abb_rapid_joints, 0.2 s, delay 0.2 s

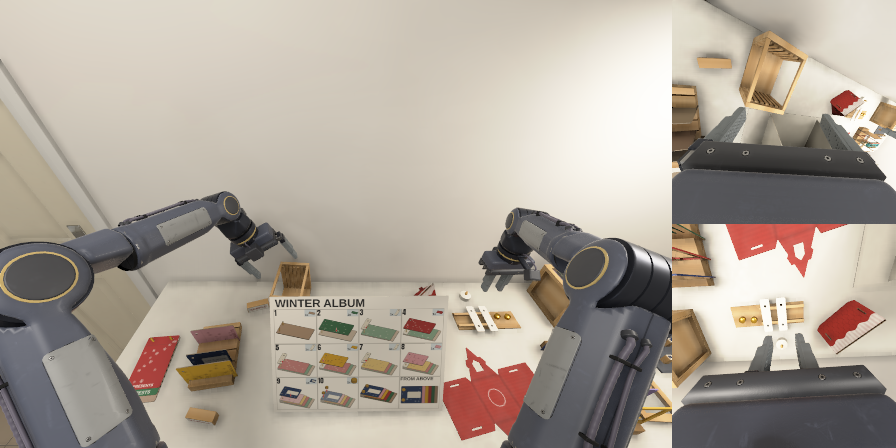R joints 17 39 -8 66 -14 68 -21, 540 -443 181, 0 0 -100, -4 100 0, 32. L joints 20 38 31 78 -17 62 -154, 569 169 242, 11 -41 -90, 24 -87 43, 108. Torso joints 567. Base. Camera 60 1 774, 79 0 -61, 0 -100 0
T_ROB_R: MoveAbsJ [17.3,39.1,-8.2,65.7,-14.2,67.9,-21.0], vmax, fine, tool0;
T_ROB_R: g_MoveTo 31.8;
T_ROB_L: MoveAbsJ [19.9,37.8,31.4,77.9,-16.8,62.3,-154.2], vmax, fine, tool0;
T_ROB_L: g_MoveTo 108.3;
Set_torso [566.9];
Set_base [0.0,0.0,0.0];

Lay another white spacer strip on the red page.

T_ROB_R: MoveAbsJ [17.6,39.9,-8.3,66.0,-14.2,66.8,-21.0], vmax, fine, tool0;
T_ROB_L: MoveAbsJ [19.8,37.8,31.4,77.9,-16.9,62.3,-154.2], vmax, fine, tool0;
Set_base [0.0,-0.2,0.0];
